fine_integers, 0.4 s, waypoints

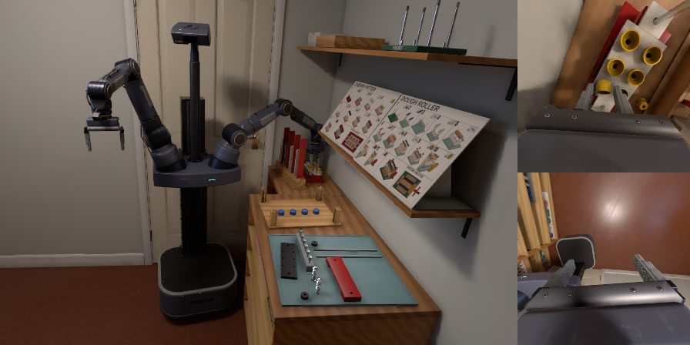R 363 -398 350, 0 0 -100, 0 -100 0, 110. L -56 775 80, 9 2 -100, 21 -98 0, 37. Base. Camera 1715 -202 772, -88 30 -37, 29 95 7
36254,-39820,34987,31413,-9,-15,11000,-5586,77477,8041,-31090,-3316,-1370,3702,0,0,0

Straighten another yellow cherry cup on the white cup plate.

36266,-39833,34978,31422,-8,-25,11000,-5622,77460,7792,-31089,-3321,-1369,3402,11,0,0
